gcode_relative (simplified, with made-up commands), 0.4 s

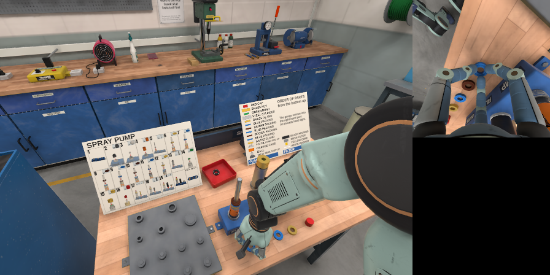R 324 72 9, 1 0 -100, 93 37 1, 18, tips 0 -17 145, 15 8 145, -14 8 145. Base. Camera 62 213 669, 78 2 -62, 3 -100 0

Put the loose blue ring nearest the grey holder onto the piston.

G91 G1 X0.1 Y0.0 Z2.1 A0.0 B0.0 C0.0 S2.7
M100 (thumb) 0.0 1.9 -1.4
M100 (index) -2.0 -1.1 -1.4
M100 (middle) 2.1 -1.5 -1.0
